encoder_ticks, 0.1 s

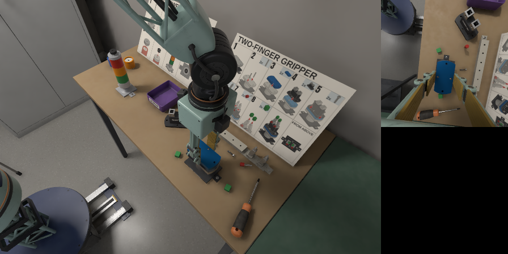R joints 37 47 96 0 37 -128, 687 -498 104, 0 0 -100, 100 0 0, 57. Torso joints 152. Base. Camera 428 -722 687, 40 44 -80, 73 -69 -1
2472,2583,3139,2052,2471,596,57,152,0,0,2048

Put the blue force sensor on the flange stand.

2472,2586,3141,2052,2465,596,48,152,0,0,2048
